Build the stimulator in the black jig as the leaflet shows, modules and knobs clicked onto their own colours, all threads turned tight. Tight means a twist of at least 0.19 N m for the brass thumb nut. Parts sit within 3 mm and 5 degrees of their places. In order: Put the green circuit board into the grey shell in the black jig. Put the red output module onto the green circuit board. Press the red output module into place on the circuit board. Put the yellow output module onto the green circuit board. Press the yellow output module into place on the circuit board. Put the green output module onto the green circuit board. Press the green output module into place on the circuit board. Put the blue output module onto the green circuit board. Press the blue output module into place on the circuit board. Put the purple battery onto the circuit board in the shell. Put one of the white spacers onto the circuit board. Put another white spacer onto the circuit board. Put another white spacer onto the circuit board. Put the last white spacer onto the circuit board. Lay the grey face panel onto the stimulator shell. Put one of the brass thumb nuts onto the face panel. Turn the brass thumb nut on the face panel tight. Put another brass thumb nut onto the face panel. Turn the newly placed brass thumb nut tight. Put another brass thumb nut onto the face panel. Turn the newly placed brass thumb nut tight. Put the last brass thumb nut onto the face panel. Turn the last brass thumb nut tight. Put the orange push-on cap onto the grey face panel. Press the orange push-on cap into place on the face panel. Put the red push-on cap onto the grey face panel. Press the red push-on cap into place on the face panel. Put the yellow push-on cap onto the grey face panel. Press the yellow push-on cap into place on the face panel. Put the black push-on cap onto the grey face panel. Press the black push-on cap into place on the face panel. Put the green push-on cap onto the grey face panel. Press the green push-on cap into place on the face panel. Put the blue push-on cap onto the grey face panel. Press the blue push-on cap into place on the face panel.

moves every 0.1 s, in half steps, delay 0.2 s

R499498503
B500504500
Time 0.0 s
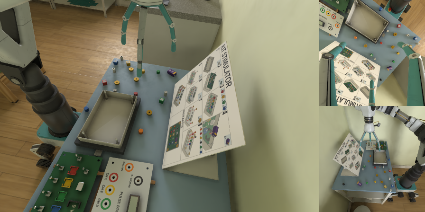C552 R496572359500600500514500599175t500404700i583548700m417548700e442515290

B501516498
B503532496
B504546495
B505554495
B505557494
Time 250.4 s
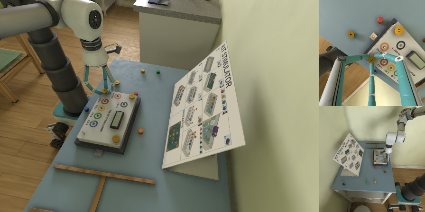C552 R454623364500600500510500400022t500482699i514507699m484509700e397531296

R498496501500356500500t500495500i505503500m497502500
R496498502500354500500t500495500i505503500
R497498504500354500500t500497500e508474494
R497498504500354500500
R499498503500354500500
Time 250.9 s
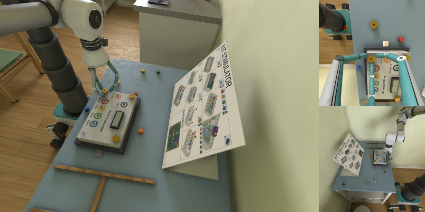C552 R454623364500600500588500453033t500477699i520511699m480511700e399527295

R499498503500354500500
R499498503500354500500e509476495
R499498503500354500500
R499496503500354500500
R499496503500354500500
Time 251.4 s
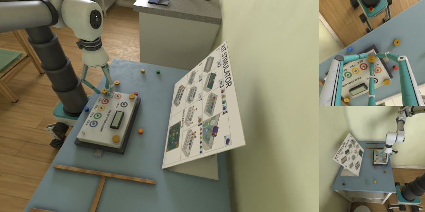C552 R454623364500600500585500553034t500477699i520512699m480511700e402523295

R498498501500354500500e510474497
R497498504500354500500
R499498503500354500500
R499498503500354500500
R499498503500352500500e511478499
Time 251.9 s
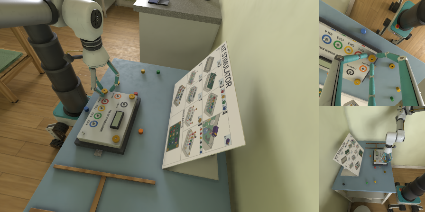C552 R454622364500600500498500600034t500477699i520512699m480511700e405518295

R499498503499352498500
R496498502499354498500
R496498502500354500500e511472499
R499496503500354500500
R499496503500354500500
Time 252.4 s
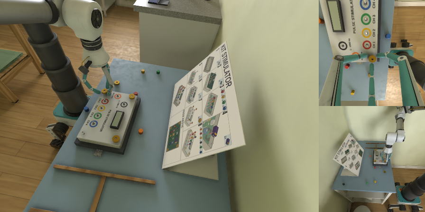C552 R454623364500600500412500548034t500477699i520512699m480511700e408514295

R499498503500354500500
R498498501500354500500e512470501
R498498501500354500500t500504501i496498501m505497500
R499498503500354500500
R499500503500378500500t500504500i496498500m505498500
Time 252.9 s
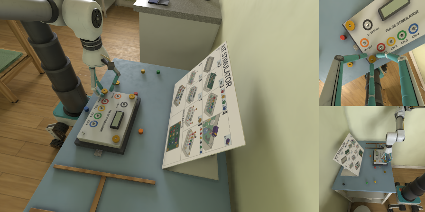C552 R454622364500600500414500449032t500478699i519511699m480511700e411508296

R496500502500422500500t500506500i495497500m505498500
R498498501t500505499i494496498m507497498
Rt500510497i488493495m514493495
Rt500510496i486492494m516492494
Ri487492495m516493494
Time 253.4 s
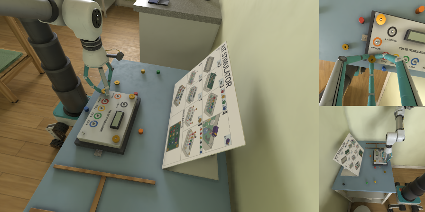C552 R454623364500600500453500412020t500484699i514508699m484507700e413506296

R499498503500508500500i488492495
R499498503499550498500m516494494
R499496503499598498500
R498496501500634500500e478524493
R498496501500650500500
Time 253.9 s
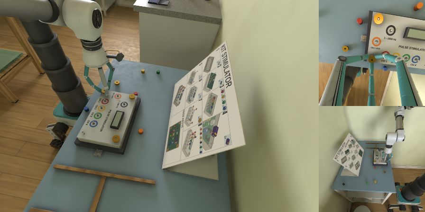C552 R454623365500600500435500424019t500485699i514507699m486508699e412507296

R498498501500654500500i485494495m513492495
R498498501500656500500e479524495
R498496501500656500500
R498496501500658500500
R499496503498658501500
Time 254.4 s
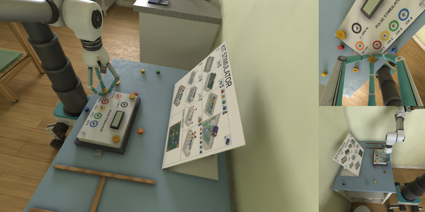C552 R454623364500600500402500522019t500485699i514507699m486508699e408513295

R499496503498658501500e483524498
R499496503500656500500t500509497i484494494m514491495
R499496503500656500500i485495495m513492495e480520497
R499496503500656500500m512492495
R499496503500658500500e483516498
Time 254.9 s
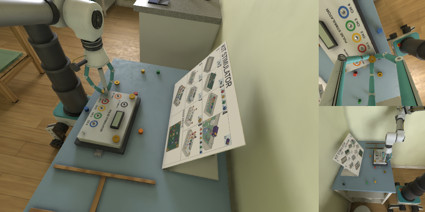C552 R454623364500600500477500597019t500485699i514508699m486508699e405518295

R499496503500658500500
R499496503498658501500i483494494m513492495
R499496503498656501500t500511496i481493493m515491494
R499498503500656500500t500510497i484494494m513492495e481518499
R499496503499656498500t500509497i485495494m512493495
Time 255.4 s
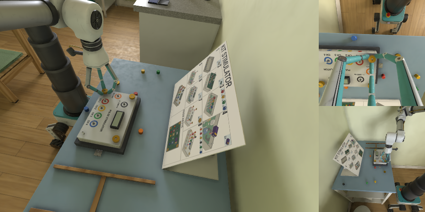C552 R454623364499600500577500563019t500485699i514508699m486507699e402523295

R499496503499658498500
R499496503500658500500t500511496i483494493m515493494
R501496502500658500500t500510497i485494495m514494495e482516500
R501496502500658500500i486495495m513494495
R501496502498656501500i485494495m514493495
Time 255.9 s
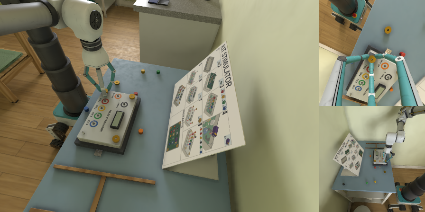C552 R454623365500600501591501458019t500484699i513508699m486507699e399527295

R499496503498656501500t500512496i483493494m517492494e485518501
R498496501499650498500t500510497i486494495m513494495
R498496501499612498500t500503499i495498499m505498499
R497496499499560498500t500499500i501500500m499500500
R498496501500484500500t500498500i501501500m499501500
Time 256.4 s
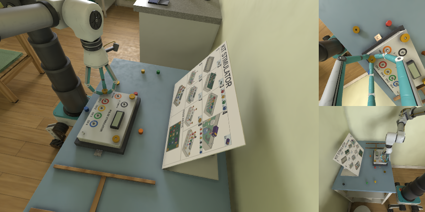C552 R454623365500600500509500400019t500484699i514508699m485507699e397532296

R498496501500420500500t500498500i501502500m498501500
R498496501500378500500t500498500i502502500m498501500e508474494
R498496501500360500500t500497500i504502500m497502500
R498498501500356500500m497502500
R497498504500354500500t500498500m498502500
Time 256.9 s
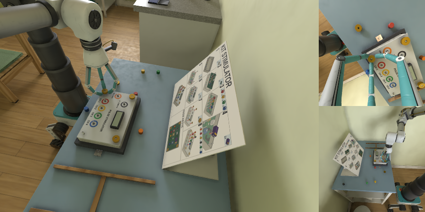C552 R454623364500600500553500415027t500480699i517510699m482509700e398529295

R497498504500354500500t500498500i502501500m499502500e511476494
R497498504500354500500
R499498503500354500500
R499498503500354500500
R499498503500354500500e512474496
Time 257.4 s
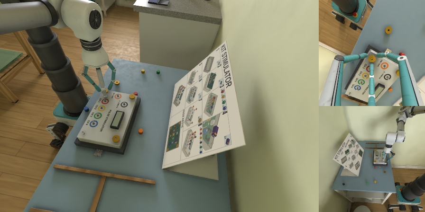C552 R454623364500600501600500503033t500477699i520511699m480511700e400525295

R499498503500354500500
R499498503500354500500
R498498501500354500500
R498498501500352500500e510476497
R498496501500352500500
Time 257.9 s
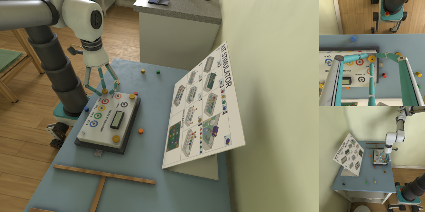C552 R454623364500600500548500588033t500477699i520511699m480511700e403521295

R499496503499354498500
R497498504499354498500
R497498504500354500500e511476499
R497498504500354500500
R499496503500354500500
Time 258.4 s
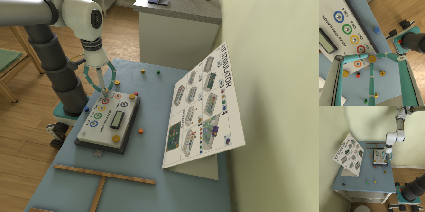C552 R454623364500600500448500586033t500477699i520511699m480511700e406517295

R499498503500354500500e511472499
R498498501500354500500
R498498501499354498500
R499498503500354500500
R497498504500352500500t500502500i498499500m503499500e512472501
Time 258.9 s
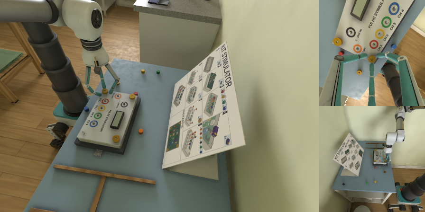C552 R454623364500600500400500499033t500477699i520511699m480511700e409511295

R499498503500352500500t500504500i496498500m505498500
R499498503500360500500
R498498501500400500500t500504500i496498500m505497500
Rt500504501i496498501
R498498501500480500500i496498500m501499499
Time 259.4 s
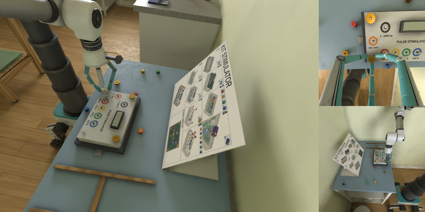C552 R454623364500600500445500416024t500481699i516509699m484509700e412507296

Rt500502499i497499499m504498498
Rt500506497i493495496m511494496
Rt500510495i488492494m516491494
R499498503500526500500t500511496i488492495
R499498503499574498500m514492495
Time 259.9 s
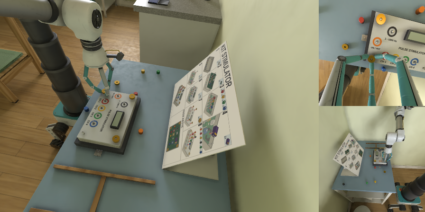C552 R454623364500600500453500412019t500483699i513508699m486508699e412506296

R499498503499618498500t500510497e483518493
R499498503499644498500m513490495
R499498503500652500500
R501496502500656500500t500511497i486492495m514488494
R501498502500656500500t500513496i484491494m516487493
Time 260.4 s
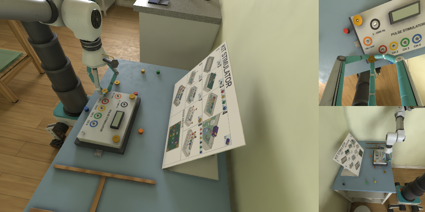C552 R454623364500600500405500467019t500484698i513507698m487509699e410510295

R501498502500658500500t500511497i486492495m514488494e479522495
R500498500500658500500t500512496i484490494m516486493
R500498500500658500500t500514496i482489493m518485492
R500498500498656501500t500514495
R500498500498656501500i482489492e483520498
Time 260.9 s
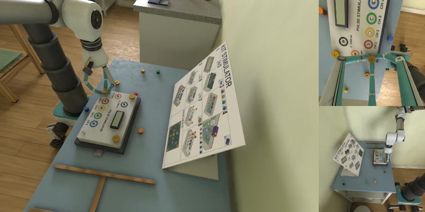C552 R454623364500600500429499571018t500484698i513508699m487509699e406516295

R500498500498658501500
R498498501498658501500
R498498501499658498500
R498498501499656498500e480518497
R498498501500656500500
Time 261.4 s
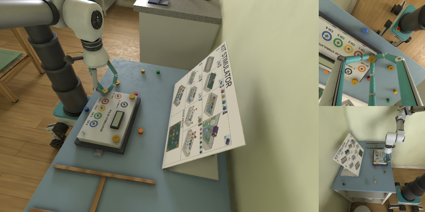C552 R454623365499600500532500595018t500484698i513508699m488509699e403521295

R498496501500658500500m517484492
R498498501500658500500
R498498501498658501500t500509497i487494495m510488495e484518499
R498498501500656500500
R498498501500656500500
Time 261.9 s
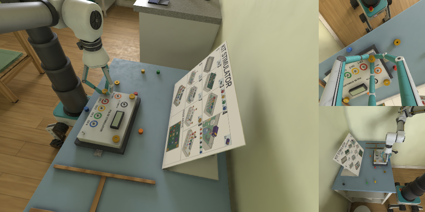C552 R454623364500600500599500512018t500484698i513507699m487508699e400525295

R498498501500658500500i488494496e481516499
R496496502500658500500t500512497i488493496m512489495
R496496502500658500500
R497498504500656500500
R497498504500632500500t500506498i494497498m506494498e485516501
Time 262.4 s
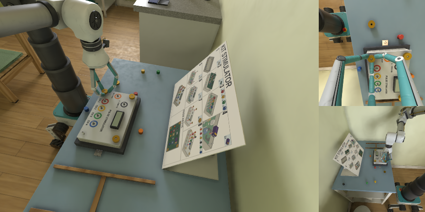C552 R454623364500600500554500416019t500483699i513507699m487507699e398529295

R497498504500588500500t500499500i500499500m500499500
R500496504500522500500i501500500m499500500
R500496504500450500500t500498500i501501500m499500500
R500496504500396500500t500498500i501501500m498500500
R499496503499366498500t500497500i502501500e510474493
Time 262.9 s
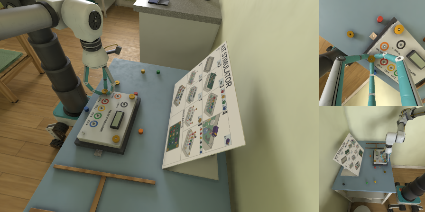C552 R454623364500600500509500400022t500481699i515508699m485509700e396532296

R497496504500358500500i503501499m498502499
R498498501500354500500t500500499m499501499
R498498501500354500500t500501500i501501500
R498498501500354500500t500499500i502501500m497502500e506476494
R498498501500354500500t500498501i502502501
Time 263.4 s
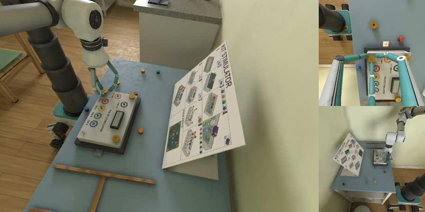C552 R454623364500600500588500453028t500479698i518510698m483510699e399528295

R499498503500354500500t500498501
R499498503500354500500e512476498
R499496503500354500500t500499500
R499498503500354500500i501500500
R497498504500354500500
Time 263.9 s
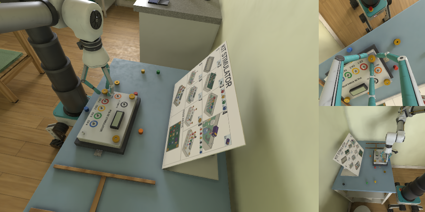C552 R454623364500600500586500552033t500477699i519512699m480511699e402523295

R496498502500354500500e510474497
R498498501500354500500
R499498503500352500500
R499498503500352500500
R499496503500354500500
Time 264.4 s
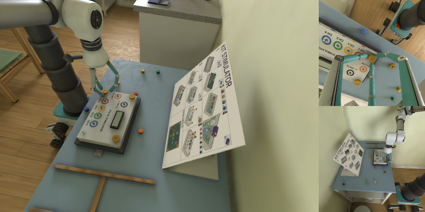C552 R454623364500600500498500600034t500477699i520512699m480511699e405519295

R497498504500354500500e510474497
R497498504500354500500
R499498503499354498500
R499496503500354500500
R498496501500354500500e511470499
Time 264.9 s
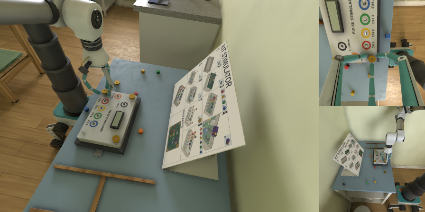C552 R454623364500600500413500549034t500477699i520512699m480511699e408514295

R498498501500354500500
R499498503500354500500
R499498503500354500500t500504500i496498500m504498500
R497498504500352500500m508496500e512470501
R496500502500378500500t500504500m503498500
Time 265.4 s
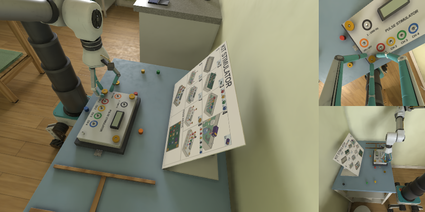C552 R454623364500600500414500450032t500477699i520511699m480511699e411509296

R498498501500422500500t500504500i496498500m503498500
Rt500504500i496498500m498501500
R499498503t500500501i500500501m500501500
Rt500505498i494496497m508496497
Rt500510496i487492495m515492495
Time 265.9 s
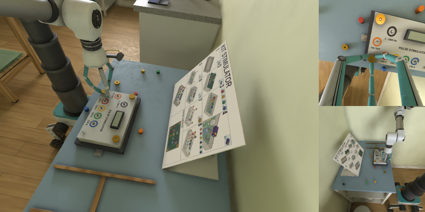C552 R454623364500600500453500412023t500483700i515509700m484509699e413506296

R499498503500508500500t500508497i491495496m510494497
R499498503500548500500t500508498i489494497m511493497
R498498501500594500500t500509498i487493496m513492496
R498498501499628498500t500510497i486493495m515490495
R498498501499644498500i484493494e478524493
R499498503499648498500m515489494
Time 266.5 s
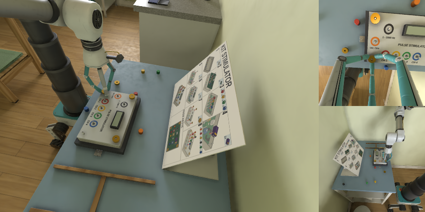C552 R454623364500600500428500430019t500485699i514507699m487509699e411509296

R499498503500650500500t500511497i484494494
R499498503500650500500i483494494m516488493
R499498503500650500500
R499498503500650500500t500512496i481493493m517487493e482518496
R499498503500650500500
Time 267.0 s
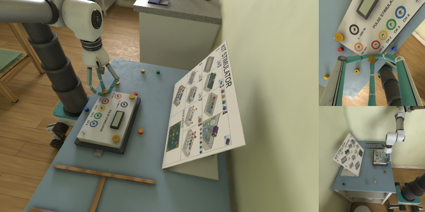C552 R454623364500600500404500528018t500485699i514507699m486509699e408514295

R499498503500652500500t500513496m518487493
R499498503500652500500i480492493m518487492
R499498503498652501500t500514495i479492492m520486491
R499498503498650501500e483520498
R499498503500650500500
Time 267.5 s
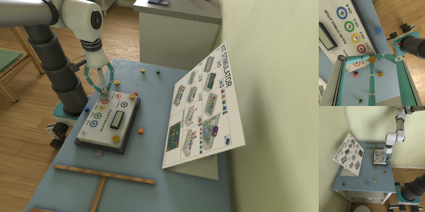C552 R454623364500600500479500598018t500485699i514507699m487509699e404519295

R499498503500642500500t500510496i484494494m515489494
R501498502500608500500t500504499i494498498m505496498
R500498500500558500500t500499500i500501500m499500500
R500496500500484500500t500499500i501501500m498500500e498490496
R498496501499420498500t500499500i500502500m497500500
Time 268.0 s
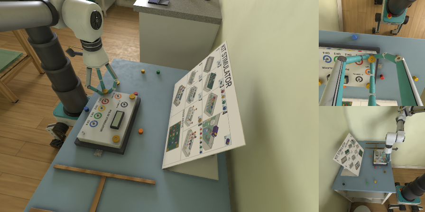C552 R454623365500600501567500574019t500484699i515506699m487509699e402523295

R499496503499376498500t500498500i500502500m497501500
R499496503500366500500t500498501m501499501
R497498504500396500500t500502500i496498499m503497500e508480498
R496500502500434500500t500509497i488493496m512493496
R496500502t500515494i480489492m518489492
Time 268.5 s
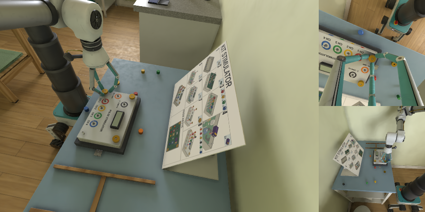C552 R454623364500600500513500599025t500481699i517509699m484510700e404520295

Rt500514495i480488492m520489492
Ri482487492
Rm519490492
Ri483486492
hold
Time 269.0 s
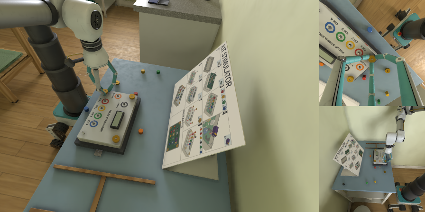C552 R454623364500600501493499600018t500485698i513510699m486507699e405519295

R499498503498508501500
R499498503498522501500
R497498504500536500500
R497498504500546500500
R496498502500550500500
R496498502500550500500
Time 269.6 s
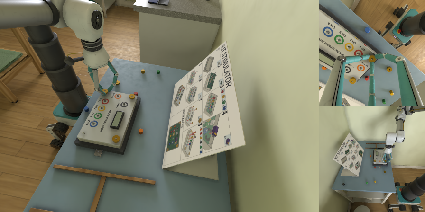C552 R454623365500600500509500600018t500485698i514507699m487509698e404519295

R496498502500550500500i480490492m515487493
R497498504500550500500
R497498504500544500500
R499498503500534500500
R499498503500526500500i479491492m514486493
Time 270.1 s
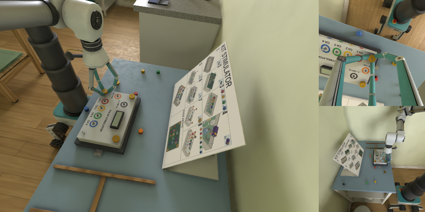C552 R454623364499600501543500590018t500484698i515507699m488509698e403521295

R497498504499520498500
R499498503500500500500
hold
Ri479492492m514485493
hold
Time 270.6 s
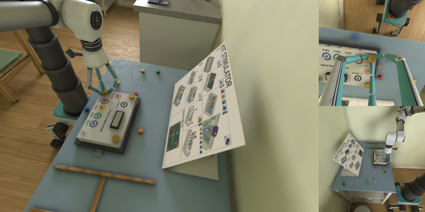C552 R454623364499600501551500586018t500484698i514507699m488508698e403522295

hold
hold
R499496503499508498500t500523491i467485485m527481487
R497496504497516499500t500533485i456478475m539475477
R497496504497522499500t500534485i455477474m541480477
R499496503497526499500t500532486i455474473m542485478
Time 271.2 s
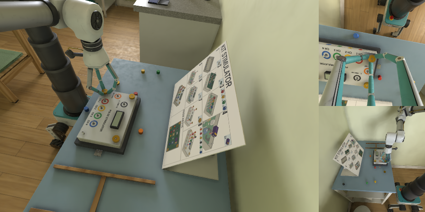C552 R454623364500600501552500586017t500486697i514508699m486501698e403522295

R502496504499526498500i459469473m544491479
R508494503499526498500t500526489i465466477m532496485
R508494503499526498500t500523490i468466478m530498486
R508494503499526498500t500521491i470468480m528499487
R508494503499526498500t500521492i470470481m527500489
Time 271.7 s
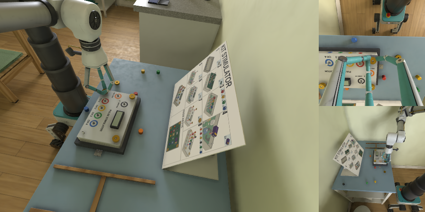C552 R453623364499600500565501576013t500490696i509513698m493489693e402523295

R508494503499526498500t500520492i471471481
R507496501499526498500m526500489
R507496501499526498500
R507496501499526498500
R505496502499526498500
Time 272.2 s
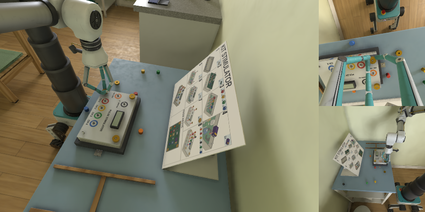C552 R453623365499600500578501563014t500488696i512510698m493488693e402524295

R505496502499526498500t500524490i467474481m527500489
R507496501499526498500t500525490i466474480m528499488
R509494500501526497500t500523490i468475481
R512494498499526498500t500519492i471477483m525502490
R512494496499526498500t500517493i474479485m522503492e495494496
